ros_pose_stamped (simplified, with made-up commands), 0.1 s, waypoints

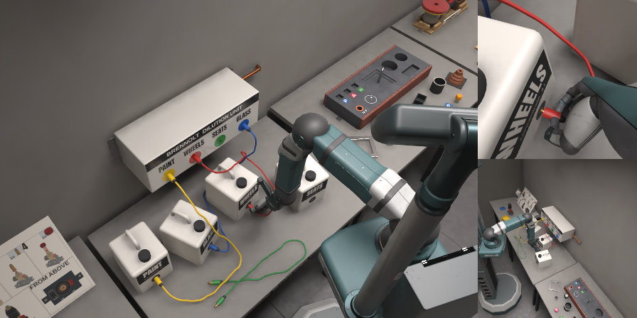R 487 255 37, 13 72 -68, 42 -66 -63, 3, tips 18 33 107, 19 58 109, 7 45 62. Base. Camera -317 564 1469, 58 -18 -79, -30 -95 0
pose: {position: {x: 0.4874, y: 0.2546, z: 0.0367}, orientation: {x: -0.899, y: -0.173, z: -0.143, w: 0.375}}
gripper: {position: 0.0033}
thumb: {thumb_x: 0.0182, thumb_y: 0.0332, thumb_z: 0.1072}
index: {index_x: 0.0187, index_y: 0.0580, index_z: 0.1092}
middle: {middle_x: 0.0067, middle_y: 0.0449, middle_z: 0.0623}
base: {forward: 0.0000, left: 0.0000, turn_left: 0.000}

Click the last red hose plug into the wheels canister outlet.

pose: {position: {x: 0.4831, y: 0.2519, z: 0.0346}, orientation: {x: -0.900, y: -0.167, z: -0.143, w: 0.375}}
gripper: {position: 0.0000}
thumb: {thumb_x: 0.0201, thumb_y: 0.0576, thumb_z: 0.0917}
index: {index_x: 0.0231, index_y: 0.0363, index_z: 0.0931}
middle: {middle_x: 0.0066, middle_y: 0.0448, middle_z: 0.0624}
